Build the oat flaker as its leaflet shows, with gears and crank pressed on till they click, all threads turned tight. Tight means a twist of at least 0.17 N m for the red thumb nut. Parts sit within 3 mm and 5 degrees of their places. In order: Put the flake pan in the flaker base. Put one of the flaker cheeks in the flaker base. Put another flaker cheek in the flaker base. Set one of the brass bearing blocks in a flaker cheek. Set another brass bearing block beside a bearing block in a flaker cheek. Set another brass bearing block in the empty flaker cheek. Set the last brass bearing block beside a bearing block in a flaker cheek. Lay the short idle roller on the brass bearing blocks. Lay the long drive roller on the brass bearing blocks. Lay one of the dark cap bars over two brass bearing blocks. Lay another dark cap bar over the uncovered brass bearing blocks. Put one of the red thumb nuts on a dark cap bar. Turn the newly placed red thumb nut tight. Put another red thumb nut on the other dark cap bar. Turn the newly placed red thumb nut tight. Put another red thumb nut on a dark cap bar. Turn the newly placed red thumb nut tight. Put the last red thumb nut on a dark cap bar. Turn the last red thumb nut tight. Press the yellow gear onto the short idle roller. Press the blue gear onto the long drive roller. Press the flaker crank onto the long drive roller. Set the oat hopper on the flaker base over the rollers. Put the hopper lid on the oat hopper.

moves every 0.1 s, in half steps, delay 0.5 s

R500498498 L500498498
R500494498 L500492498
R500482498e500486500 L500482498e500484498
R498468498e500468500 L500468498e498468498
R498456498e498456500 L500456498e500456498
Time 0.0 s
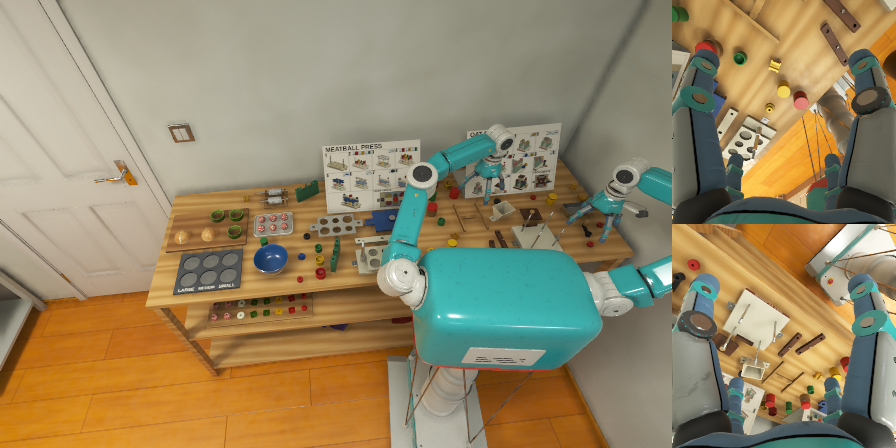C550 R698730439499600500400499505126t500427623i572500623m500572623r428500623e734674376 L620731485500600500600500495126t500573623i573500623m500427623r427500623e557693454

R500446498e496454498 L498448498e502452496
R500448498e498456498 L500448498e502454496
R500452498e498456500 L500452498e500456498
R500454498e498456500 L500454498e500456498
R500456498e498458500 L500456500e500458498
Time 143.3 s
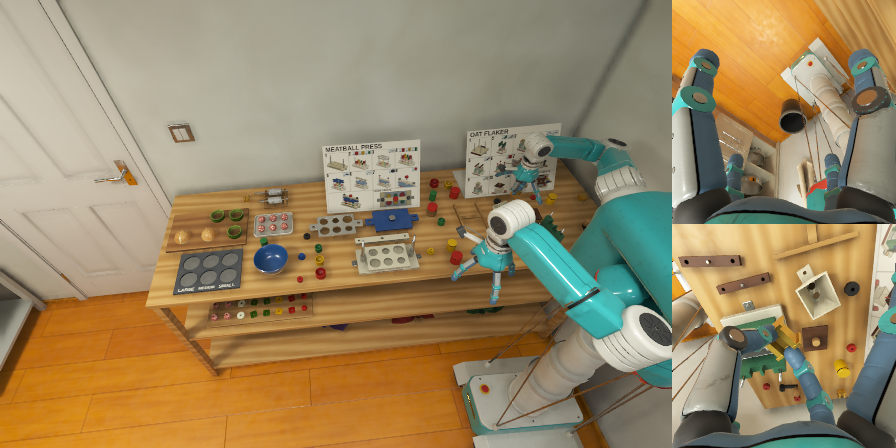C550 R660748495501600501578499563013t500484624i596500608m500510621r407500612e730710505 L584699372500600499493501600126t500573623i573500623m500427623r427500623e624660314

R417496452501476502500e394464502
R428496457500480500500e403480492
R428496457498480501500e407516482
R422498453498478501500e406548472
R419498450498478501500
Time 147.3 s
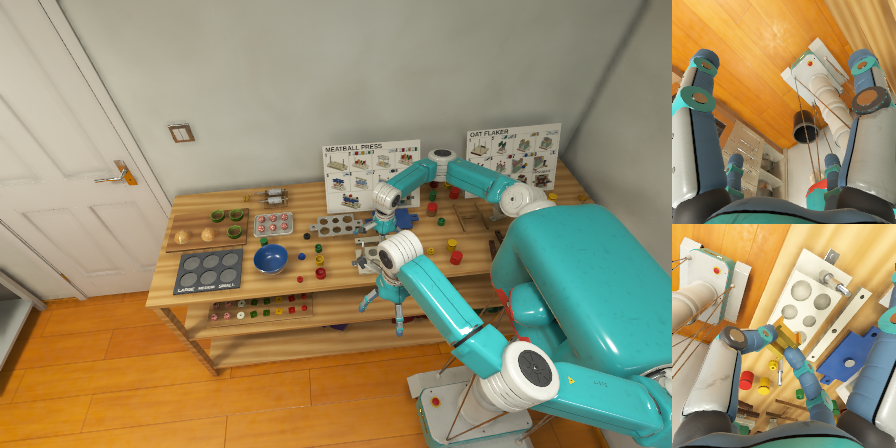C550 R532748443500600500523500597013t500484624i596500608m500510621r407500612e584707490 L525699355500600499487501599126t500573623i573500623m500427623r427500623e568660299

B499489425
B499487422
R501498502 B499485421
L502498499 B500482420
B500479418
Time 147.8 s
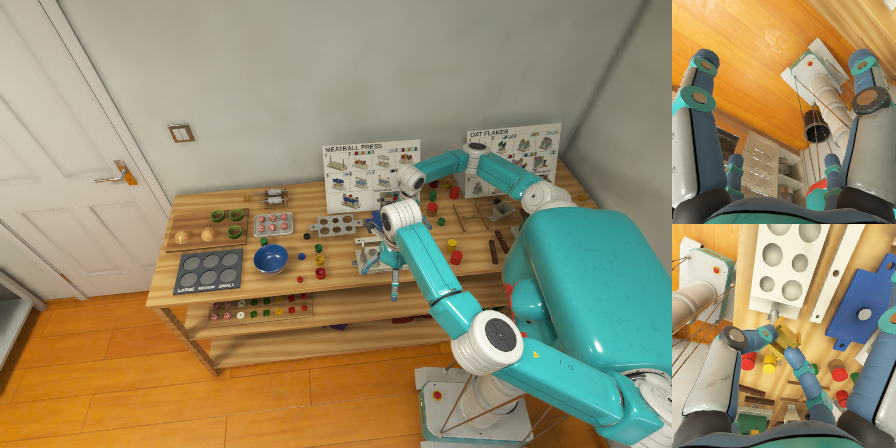C550 R554748462500600500543500590013t500484624i596500608m500510621r407500612e616707498 L528699378500600499508501600126t500573623i573500623m500427623r427500623e558660315

B501477416
B502474416
B502472421
B502468432
B502466434
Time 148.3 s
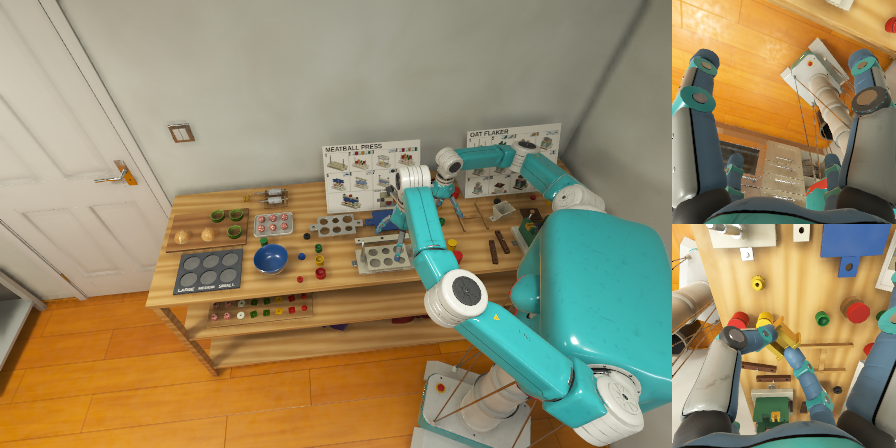C550 R588748480500600500567500574013t500484624i596500608m500510621r407500612e657707496 L539699407500600499536501593126t500573623i573500623m500427623r427500623e550660338

B502464433
B502461442
B501458447
L500498500 B500456452
R498496500 B500454457
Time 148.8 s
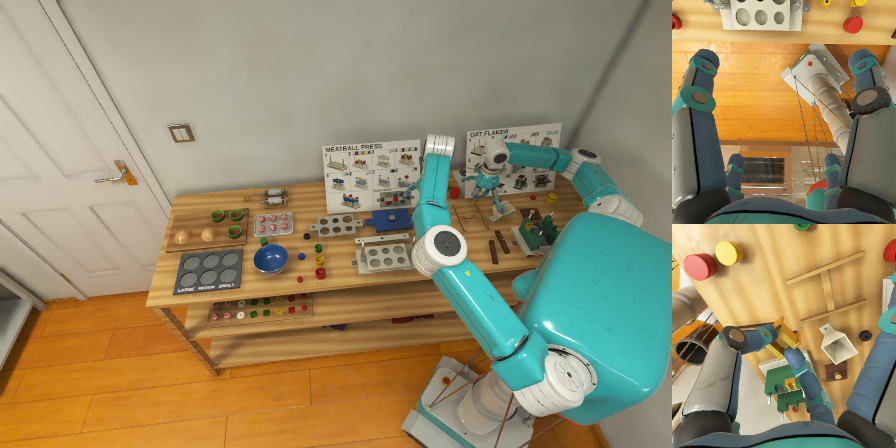C550 R629748489500600500587500549013t500484624i596500608m500510621r407500612e700707482 L559699435500600499564501577126t500573623i573500623m500427623r427500623e547660366

B499452457
B500450466
B499448474
L498498498 B499447481
B498445486
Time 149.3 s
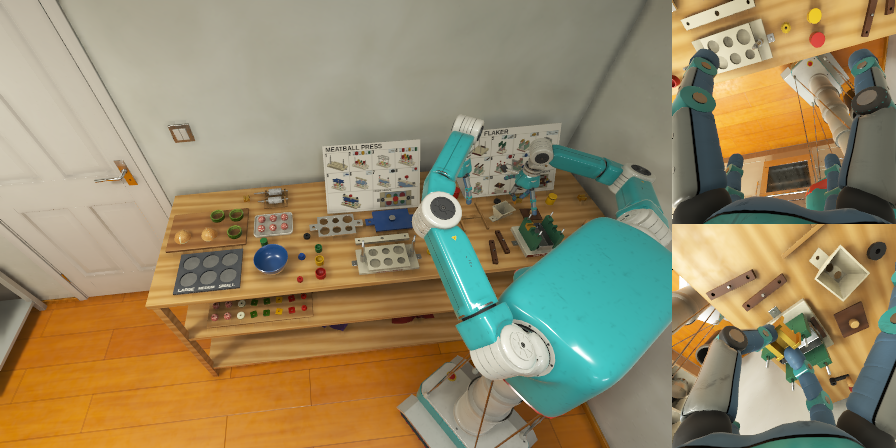C550 R663748487500600500597500523013t500484624i596500608m500510621r407500612e729707461 L581699453500600499582501557126t500573623i573500623m500427623r427500623e551660390

B498444487
B497443493
B497443499
R498496500
hold
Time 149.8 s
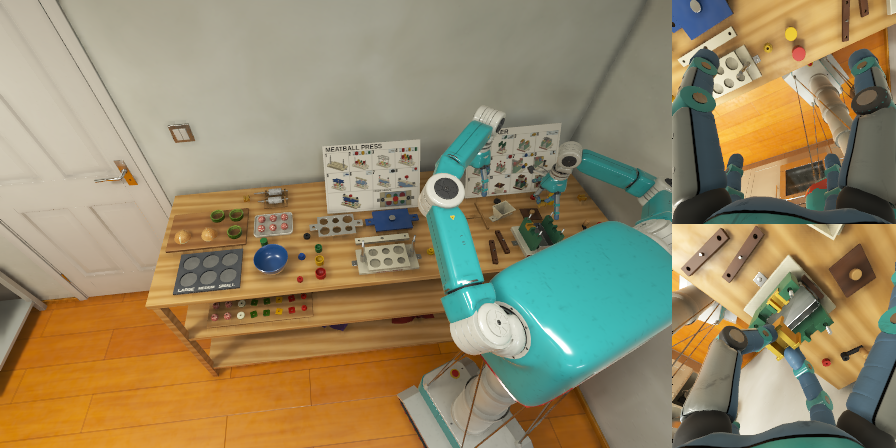C550 R683748482500600500600500506013t500484624i596500608m500510621r407500612e744707445 L596699463500600499591501542126t500573623i573500623m500427623r427500623e557660405

hold
hold
hold
R500488498 B500500500
R500480498e502480504
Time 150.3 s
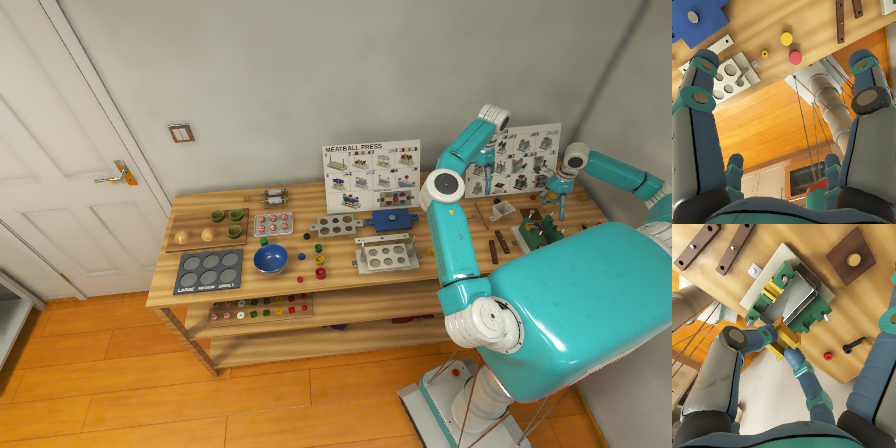C550 R686748481500600500600500503013t500484624i596500608m500510621r407500612e746707442 L599699464500600499592501539126t500573623i573500623m500427623r427500623e557660408

R496484498500500502500e506474502
R506498488500498504500e516478492 L506498502500502500500
R507520474500496506500
R495548474500494508500
R483572481498492510500 L494498500500498500500
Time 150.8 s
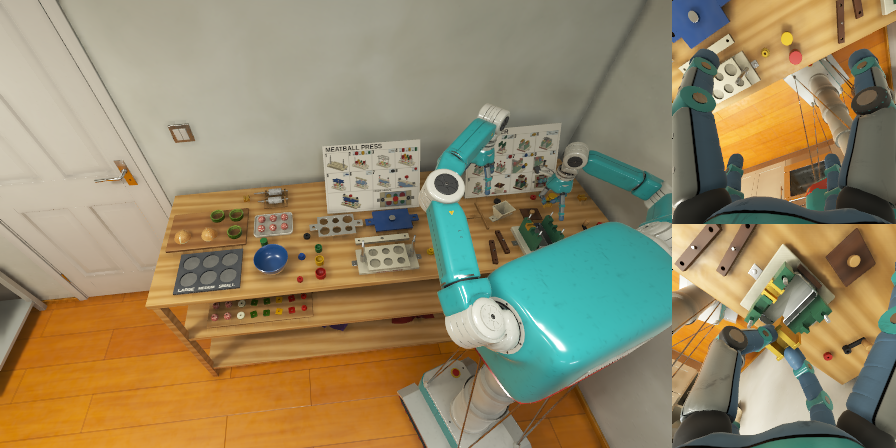C550 R685747481500600500600500504013t500484624i596500608m500510621r407500612e745707444 L598699464499600500592501540126t500573623i573500623m500427623r427500623e557660407

R483584481498492510500e503556476 L492500502
R493578480500494508500
R497560482500494506500
R498538490
R498522498 L498498498
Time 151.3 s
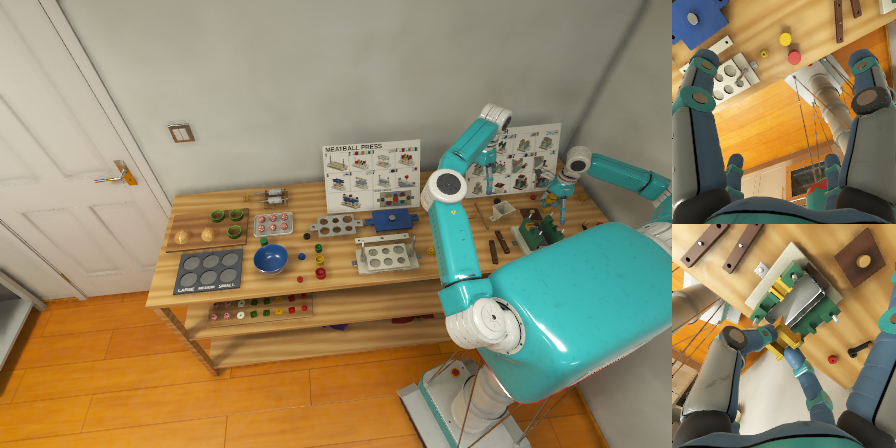C550 R685751477496600500600504506013t500484624i596500608m500510621r407500612e749705440 L600699464499600500593501538126t500573623i573500623m500427623r427500623e558660408

R498510500
hold
hold
hold
hold
